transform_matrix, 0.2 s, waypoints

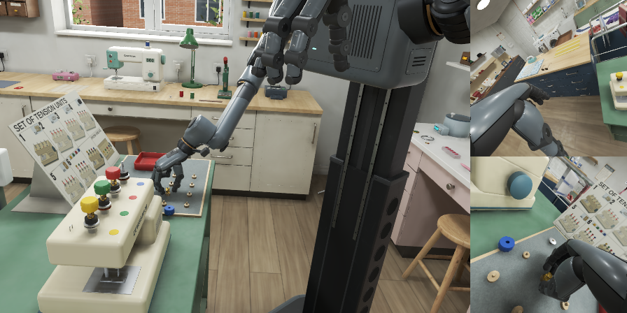R 371 -390 34, 1 0 -100, 93 -37 1, 22, tips 17 28 124, 25 66 125, 6 66 125, -13 40 66. L 548 258 542, 0 0 -100, -100 0 0, 96, tips 17 13 122, 29 -106 123, 6 -107 125, -18 -107 121. Camera 858 515 597, -59 -70 -40, -78 62 6
right matrix: 0.369 0.929 0.006 0.371 0.930 -0.369 -0.003 -0.390 0.000 0.006 -1.000 0.034; gripper: 0.022; thumb: 0.017 0.028 0.124; index: 0.025 0.066 0.125; middle: 0.006 0.066 0.125; ring: -0.013 0.040 0.066
left matrix: 0.000 -1.000 0.000 0.548 -1.000 0.000 0.000 0.258 0.000 0.000 -1.000 0.542; gripper: 0.096; thumb: 0.017 0.013 0.122; index: 0.029 -0.106 0.123; middle: 0.006 -0.107 0.125; ring: -0.018 -0.107 0.121

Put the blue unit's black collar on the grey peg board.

right matrix: 0.369 0.929 0.006 0.371 0.930 -0.369 -0.003 -0.390 0.000 0.006 -1.000 0.046; index: 0.026 0.066 0.124
left matrix: -0.001 -1.000 -0.001 0.549 -1.000 0.001 0.000 0.258 0.000 0.001 -1.000 0.542
